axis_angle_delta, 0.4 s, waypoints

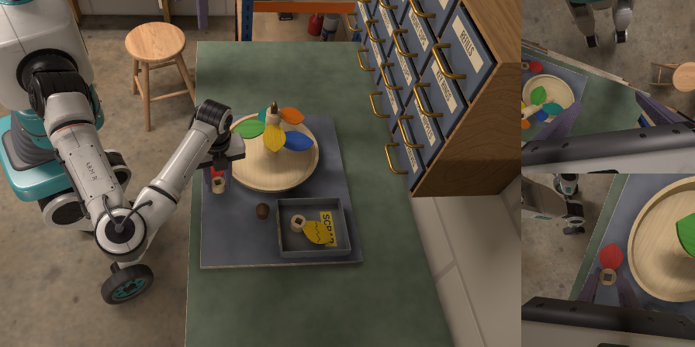R 303 -402 857, 0 0 -100, 97 -24 0, 36. L 440 -28 1103, 0 0 -100, 0 100 0, 128. Camera 37 -935 1762, 34 46 -82, 84 -54 5

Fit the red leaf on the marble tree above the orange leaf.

right position: 7.0 1.4 13.8; rotation: -0.03 0.01 -1.00 5.6; gripper: 2.4
